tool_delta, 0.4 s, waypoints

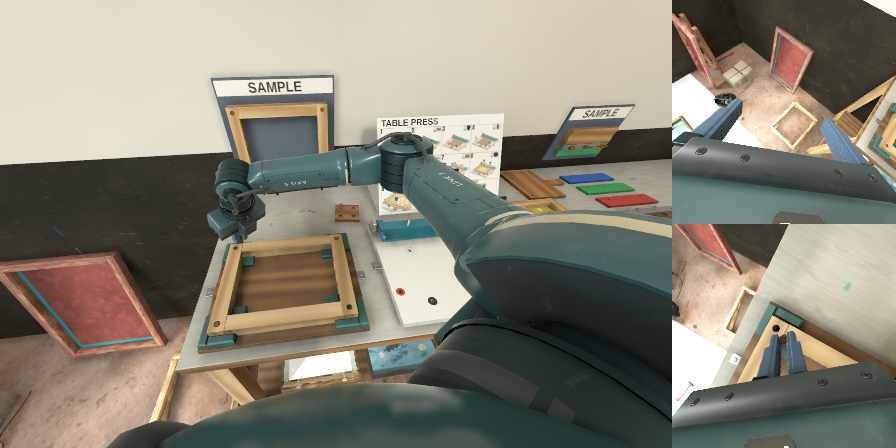R -240 416 426, -28 92 26, 66 0 75, 10. L -514 182 -97, -54 66 53, 75 9 66, 110. Base. Head -37 41. Camera 502, 0 66 75, 100 0 0

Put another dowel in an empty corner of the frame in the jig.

R503488501501500500490 L500500500 B500500500 E504500
